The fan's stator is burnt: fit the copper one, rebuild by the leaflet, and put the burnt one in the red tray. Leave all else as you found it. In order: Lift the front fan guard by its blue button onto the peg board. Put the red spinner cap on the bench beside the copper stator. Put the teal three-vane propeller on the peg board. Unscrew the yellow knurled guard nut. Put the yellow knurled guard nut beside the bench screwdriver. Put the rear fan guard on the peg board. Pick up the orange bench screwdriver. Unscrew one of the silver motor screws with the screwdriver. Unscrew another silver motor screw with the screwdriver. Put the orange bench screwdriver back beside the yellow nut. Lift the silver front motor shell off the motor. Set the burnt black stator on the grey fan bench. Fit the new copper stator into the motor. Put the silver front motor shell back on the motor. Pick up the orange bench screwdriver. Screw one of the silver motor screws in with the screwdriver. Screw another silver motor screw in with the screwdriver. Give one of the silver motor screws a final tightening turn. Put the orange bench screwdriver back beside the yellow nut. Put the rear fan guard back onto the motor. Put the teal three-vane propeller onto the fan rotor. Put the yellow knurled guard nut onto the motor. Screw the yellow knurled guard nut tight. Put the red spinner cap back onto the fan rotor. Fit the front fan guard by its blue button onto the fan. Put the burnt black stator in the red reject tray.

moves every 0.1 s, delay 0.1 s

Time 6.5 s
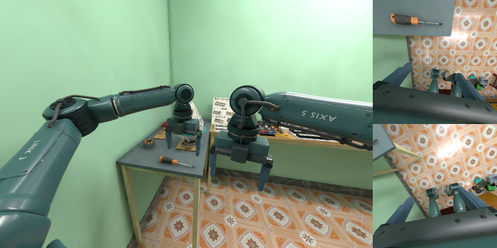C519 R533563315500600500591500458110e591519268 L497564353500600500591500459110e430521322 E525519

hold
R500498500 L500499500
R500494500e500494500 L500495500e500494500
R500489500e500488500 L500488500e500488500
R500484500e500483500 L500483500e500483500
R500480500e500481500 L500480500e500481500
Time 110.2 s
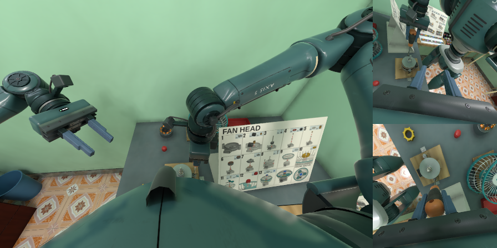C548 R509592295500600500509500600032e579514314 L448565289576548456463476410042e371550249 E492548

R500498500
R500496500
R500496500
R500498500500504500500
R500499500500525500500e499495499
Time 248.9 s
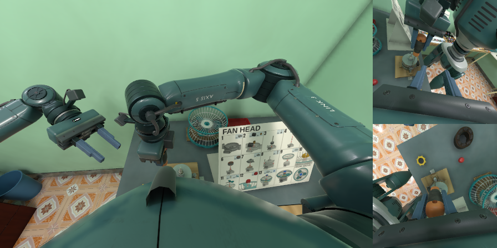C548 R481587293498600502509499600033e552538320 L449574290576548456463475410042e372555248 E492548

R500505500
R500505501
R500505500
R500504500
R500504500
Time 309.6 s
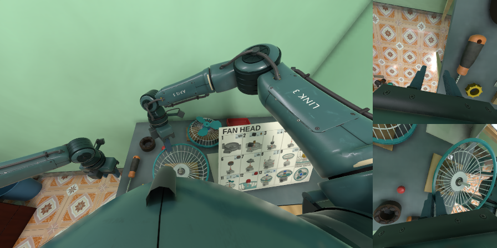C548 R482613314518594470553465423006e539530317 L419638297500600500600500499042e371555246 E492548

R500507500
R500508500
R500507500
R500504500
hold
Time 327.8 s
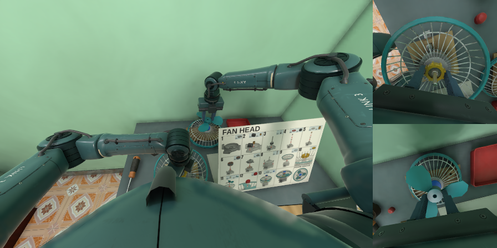C548 R527616362500600500600500508037e580533316 L495623295500600500542500591048e420571290 E492548

L500500500500521500490
L500500500500544500500
L500500500500555500500e499482509
L500500500500558500500
L500500500500560500500
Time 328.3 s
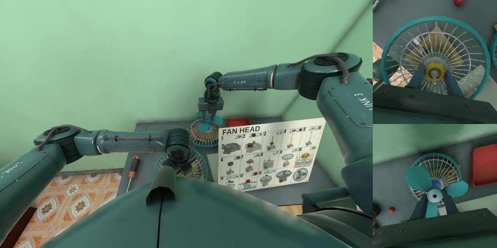C548 R527615362500600500600500508037e580533316 L495623295500600500589500546048e420564293 E492548

L500500500500560500500e501482507
L500500500500559500500
L500500500500558500500
L500500500500559500500
L500501500500560500500e502485505
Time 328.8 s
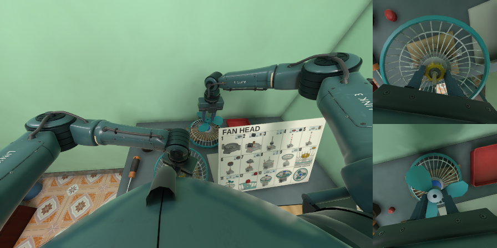C548 R527616362500600500600500508037e580533316 L495623295500600500579500439048e421556296 E492548

L500501500500558500500
L500501500500558500500
L500501500500558500500e503486504
L500501499500559500500
L500501499500559500500
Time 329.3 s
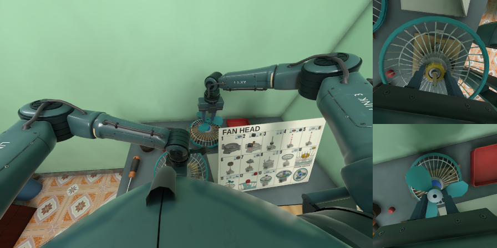C548 R527616362500600500600500508037e580533316 L495623295500600500491500400048e422550298 E492548

L500501499500560500500
L500501499500559500500e504487503
L500501499500558500500
L500501499500559500500
L500501499500559500500
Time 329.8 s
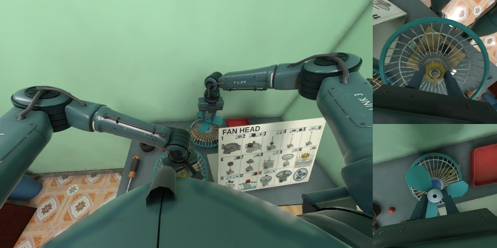C548 R527616362500600500600500508037e580533316 L495623295500600500403500476048e425542300 E492548

L499501499500559500500
L499501499500557500500e505488502
L499501499500538500500
L499501499500515500500
hold
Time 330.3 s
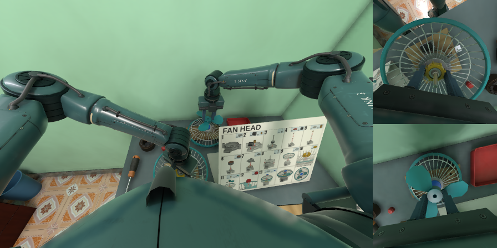C548 R527614362500600500600500508037e580531316 L495621295500600500421500561048e427536301 E492548

hold
L500500500500500500500
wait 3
L500500500500500500510
hold
hold
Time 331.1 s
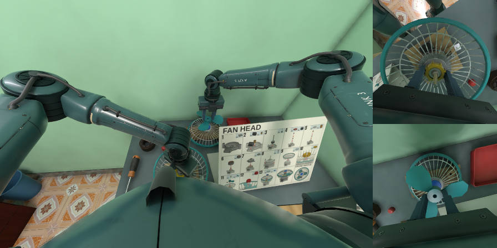C548 R527614362500600500600500508037e580532316 L495621295500600500422500562051e427536301 E492548

hold
hold
L500500500500484500500
L499500499500460500500
L499500499500445500500
L500500500500441500500e497508499
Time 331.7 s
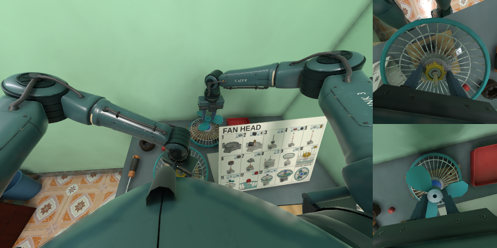C548 R527614362500600500600500508037e580532316 L495621295500600500404500528058e426539301 E492548

L500500500500441500500
L500500500500441500500
L500500500500441500500e498508499
L500500500500442500500
L501500500500442500500
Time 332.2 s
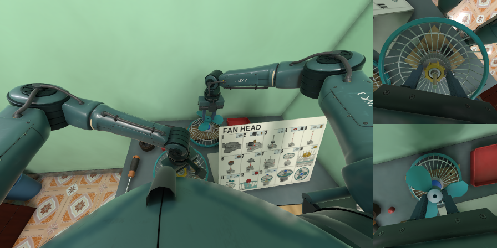C548 R527613362500600500600500508037e580532316 L495621295500600500426500433058e424542300 E492548

L500500500500441500500
L500500500500441500500
L500500500500441500500e496511497
L500500500500441500500
L500500500500440500500
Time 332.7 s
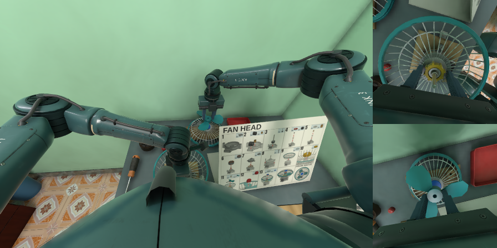C548 R527613362500600500600500508037e580531316 L495621295500600500528500404058e422548299 E492548

L500500500500441500500e497511497
L500500500500442500500
L500500500500441499500
L500500500500441500500e496515495
L500500500500442500500
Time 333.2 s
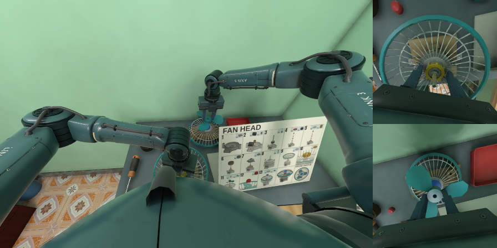C548 R527614362500600500600500508037e580532316 L495621295500600500600500495058e420558296 E492548

L501500500500441500500e498514495
L500500500500441500500
L500500500500442500500
L500500500500457500500e499510496
L500500500500480500500
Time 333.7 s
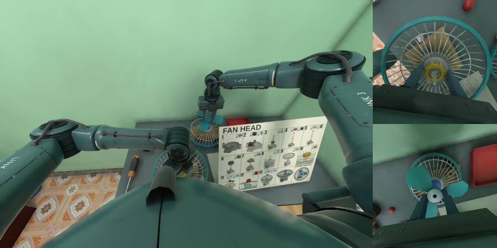C548 R527614362500600500600500508037e580532316 L495621295500600500551500586058e420565293 E492548

hold
hold
L500500500500501500460
L500500500500501500460
L500500500500500500460
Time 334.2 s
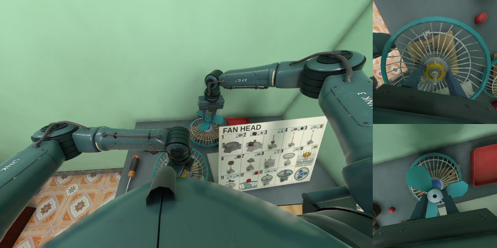C548 R527613362500600500600500508037e580532316 L495621295500600500543500590052e420565293 E492548

L500500500500500500490
L500500500500506500490
L500500500500527500490
L500500500500548500500
L500500500500557500500e501482507
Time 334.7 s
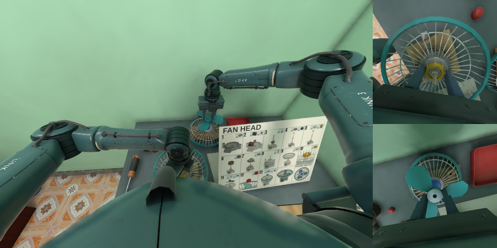C548 R527614362500600500600500508037e580532316 L495621295500600500558500581049e420564293 E492548

L500500500500559500500
L500500500500560500500
L500500500500559500500
L500501499500559500500e502484505
L500501499500558500500
